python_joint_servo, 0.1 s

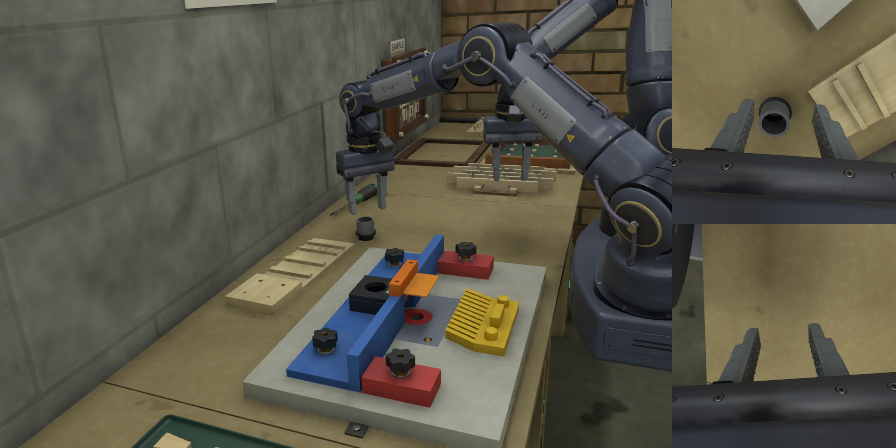R joints -33 7 -17 126 -21 55 103, 320 -171 132, -1 0 -100, 96 27 0, 46. L joints -35 66 -23 51 2 74 -23, 590 -28 89, -1 1 -100, 71 71 0, 56. Torso joints 521. Base. Camera 141 1087 503, 40 -85 -35, -91 -40 -6
right.servo_j([-0.577, 0.128, -0.304, 2.192, -0.362, 0.961, 1.802])
right.gripper.move(0.046)
left.servo_j([-0.605, 1.144, -0.401, 0.896, 0.041, 1.286, -0.397])
left.gripper.move(0.056)
torso.move(0.521)
base.move(0.000, 0.000, 0.000)

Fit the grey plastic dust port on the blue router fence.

right.servo_j([-0.577, 0.127, -0.304, 2.192, -0.362, 0.961, 1.802])
left.servo_j([-0.587, 1.267, -0.397, 0.706, 0.066, 1.351, -0.300])
